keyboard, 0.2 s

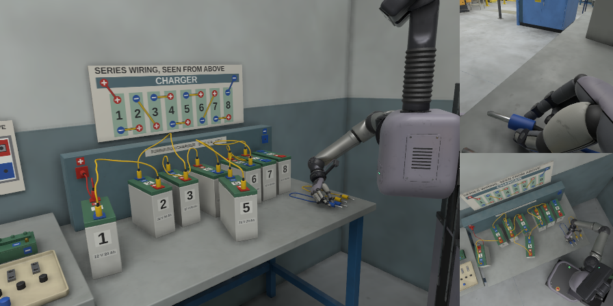R 369 483 1171, 46 71 -54, -76 0 -65, 4, tips 13 26 105, 14 49 106, 5 37 61, -8 34 54. Base. Camera 503, -1 22 97, 100 4 0

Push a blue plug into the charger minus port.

> d1 r38 w1 e3 j2 x4 thumb 0 -7 2 index -1 5 2 middle 0 0 -1
